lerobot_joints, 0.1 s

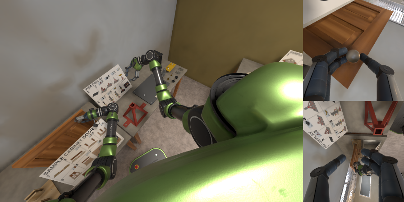R joints 11 30 88 54 -79 167, 676 -161 372, -1 63 -77, -91 -33 -27, 36, tips 0 -27 146, 12 26 146, -12 26 147. L joints -23 12 78 -105 -108 -76, 552 270 286, 28 87 -41, -21 47 86, 26, tips 0 22 146, 12 -23 147, -12 -19 147. Torso joints 730. Base. Camera 95 -34 960, 45 -25 -86, -48 -88 0
{"right_j1.pos": 11.1, "right_j2.pos": 29.6, "right_j3.pos": 87.7, "right_j4.pos": 54.3, "right_j5.pos": -79.0, "right_j6.pos": 166.5, "right_grip.pos": 29, "right_thumb_x.pos": 0.0, "right_thumb_y.pos": -27.2, "right_thumb_z.pos": 145.8, "right_index_x.pos": 11.5, "right_index_y.pos": 25.9, "right_index_z.pos": 146.3, "right_middle_x.pos": -11.5, "right_middle_y.pos": 25.9, "right_middle_z.pos": 146.7, "left_j1.pos": -22.8, "left_j2.pos": 12.0, "left_j3.pos": 78.4, "left_j4.pos": -104.6, "left_j5.pos": -107.6, "left_j6.pos": -75.8, "left_grip.pos": 21, "left_thumb_x.pos": 0.0, "left_thumb_y.pos": 22.2, "left_thumb_z.pos": 146.0, "left_index_x.pos": 11.5, "left_index_y.pos": -22.8, "left_index_z.pos": 147.0, "left_middle_x.pos": -11.5, "left_middle_y.pos": -19.3, "left_middle_z.pos": 146.8, "t1.pos": 729.7, "forward.pos": 0.0, "left.pos": 0.0, "turn_left.pos": 0.0}

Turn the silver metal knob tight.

{"right_j1.pos": 11.1, "right_j2.pos": 29.6, "right_j3.pos": 87.9, "right_j4.pos": 54.3, "right_j5.pos": -79.0, "right_j6.pos": 166.6, "right_grip.pos": 28, "right_thumb_x.pos": 0.0, "right_thumb_y.pos": -27.2, "right_thumb_z.pos": 145.9, "right_index_x.pos": 11.5, "right_index_y.pos": 26.4, "right_index_z.pos": 146.2, "right_middle_x.pos": -11.5, "right_middle_y.pos": 26.4, "right_middle_z.pos": 146.6, "left_j1.pos": -21.0, "left_j2.pos": 9.4, "left_j3.pos": 91.3, "left_j4.pos": -91.1, "left_j5.pos": -107.4, "left_j6.pos": -72.8, "left_grip.pos": 30, "left_thumb_x.pos": 0.0, "left_thumb_y.pos": 28.7, "left_thumb_z.pos": 145.5, "left_index_x.pos": 11.5, "left_index_y.pos": -27.9, "left_index_z.pos": 147.0, "left_middle_x.pos": -11.5, "left_middle_y.pos": -26.8, "left_middle_z.pos": 146.9, "t1.pos": 729.7, "forward.pos": 0.0, "left.pos": 0.2, "turn_left.pos": 0.0}
